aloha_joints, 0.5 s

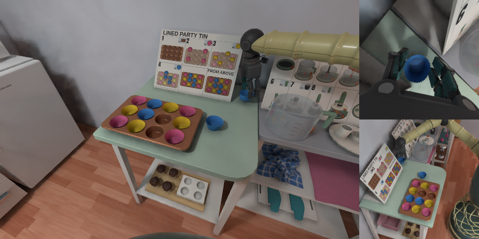R joints 115 34 66 87 99 90 -58, 852 -211 858, 7 -24 -97, -96 -27 0, 60. Torso joints 409. Head 9 41. Camera 134 13 1265, 74 12 -66, 16 -99 0
[2.009, 0.585, 1.149, 1.513, 1.724, 1.569, -1.005, 0.54, 0.409, 0.162, 0.720]

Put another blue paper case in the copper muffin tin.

[2.077, 0.590, 1.194, 1.662, 1.767, 1.608, -0.948, 0.53, 0.409, 0.163, 0.720]
